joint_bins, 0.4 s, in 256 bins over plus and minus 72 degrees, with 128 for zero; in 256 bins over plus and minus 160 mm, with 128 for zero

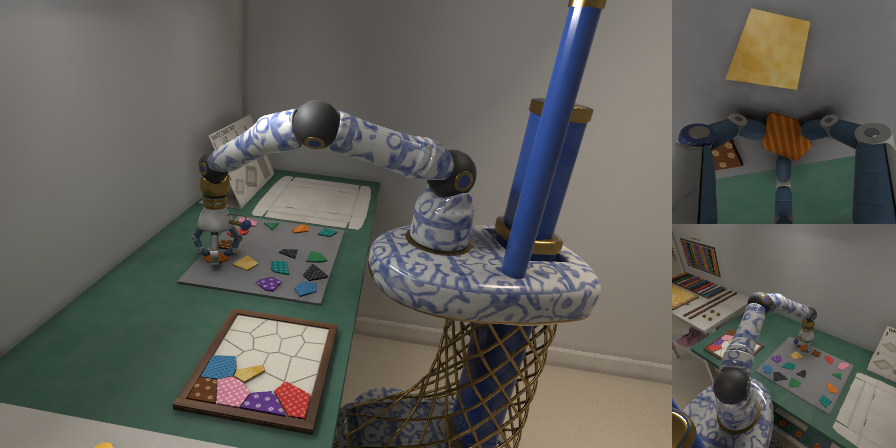R joints -13 68 -47 76 54 59 -77, 606 -125 8, 0 2 -100, 84 55 1, 43, tips 0 -30 133, 26 14 133, -25 14 133. Torso joints 548. Base. Camera 458 964 594, -14 -91 -40, -99 11 9

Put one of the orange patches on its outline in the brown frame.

123 122 127 134 125 129 130 50 128 128 128 128 128 128 128 128 128 128 128 128 128
